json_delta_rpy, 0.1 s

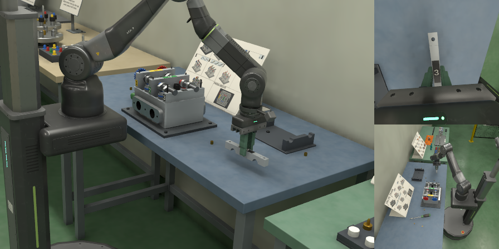R 384 -495 56, 0 0 -100, -100 -6 0, 18. Base. Camera -647 -1530 695, 57 74 -36, 81 -59 5

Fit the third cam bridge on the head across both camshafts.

{"arm": {"position": {"x": 1.2, "y": 20.0, "z": 13.0}, "rotation": {"roll": -0.1, "pitch": 0.0, "yaw": 4.2}, "grip": 0.00}}
